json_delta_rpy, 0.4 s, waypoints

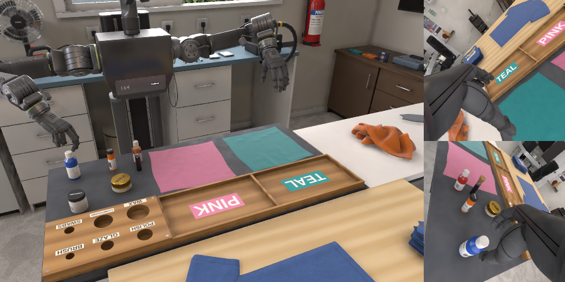R 377 -291 122, 0 0 -100, 64 77 0, 47, tips 13 10 105, 20 69 105, 5 69 105, -8 34 55, -17 33 50. L 446 381 247, 0 0 -100, -100 0 0, 81, tips 13 10 103, 18 -89 104, 3 -90 105, -11 -90 102, -24 -88 86. Base. Camera 1345 -188 618, -81 32 -49, 37 93 -1

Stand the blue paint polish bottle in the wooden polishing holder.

{"right": {"position": {"x": -0.5, "y": 0.3, "z": -34.6}, "thumb": {"thumb_x": 0.0, "thumb_y": 1.4, "thumb_z": 0.0}, "index": {"index_x": 0.0, "index_y": -1.5, "index_z": 0.0}, "middle": {"middle_x": 0.0, "middle_y": -1.5, "middle_z": 0.0}, "ring": {"ring_x": 0.0, "ring_y": 0.1, "ring_z": -0.2}, "little": {"little_x": -0.2, "little_y": -0.4, "little_z": 0.8}}, "left": {"position": {"x": -0.1, "y": 0.0, "z": 0.2}, "rotation": {"roll": -0.1, "pitch": 0.0, "yaw": 0.0}}, "base": {"forward": -0.2, "left": -0.1, "turn_left": 0.0}}
